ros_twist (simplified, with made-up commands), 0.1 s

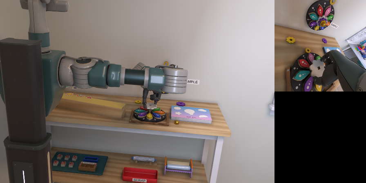R 433 -418 66, -1 1 -100, 72 -70 -1, 38, tips 15 12 124, 15 85 125, 6 44 68, -10 41 61, -21 40 55. Base. Camera -943 -445 639, 94 7 -34, 9 -99 5

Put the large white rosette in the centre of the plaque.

twist: {linear: {x: -0.005, y: 0.007, z: -0.029}, angular: {x: 0.00, y: 0.00, z: 0.00}}
gripper: {position: 0.023}
thumb: {thumb_x: 0.000, thumb_y: 0.000, thumb_z: 0.000}
index: {index_x: 0.000, index_y: 0.000, index_z: 0.000}
middle: {middle_x: 0.000, middle_y: 0.000, middle_z: 0.000}
ring: {ring_x: 0.000, ring_y: 0.000, ring_z: 0.000}
little: {little_x: 0.000, little_y: 0.000, little_z: 0.000}
cmd_vel: {linear: {x: 0.000, y: 0.000}, angular: {z: 0.00}}
